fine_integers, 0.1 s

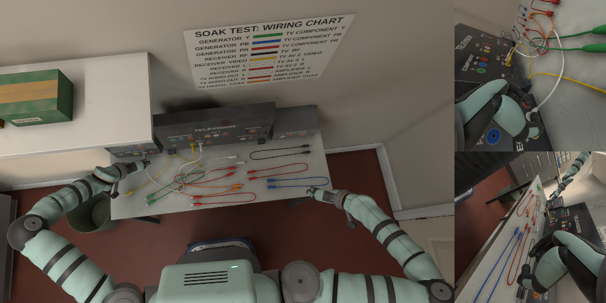R 349 -401 125, 39 -12 -91, 29 96 0, 8, tips 14 25 91, 15 54 92, 5 37 62. L 545 260 55, 39 9 -91, -23 97 0, 8, tips 15 -25 90, 14 -55 92, 5 -36 61. Base. Camera 224 -50 1218, 28 -4 -96, -12 -99 0
34944,-40075,12510,4042,26938,-901,826,1445,2468,9061,1487,5429,9168,501,3680,6233,54531,25986,5461,-3101,27096,682,803,1513,-2469,8996,1449,-5452,9189,543,-3611,6125,0,0,0

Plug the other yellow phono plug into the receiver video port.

34906,-40094,12522,4044,26935,-904,817,1454,2482,9100,1463,5427,9208,466,3695,6220,53650,26556,5417,-5224,26815,1139,784,1485,-2445,8999,1448,-5456,9105,542,-3634,6197,29,7,0
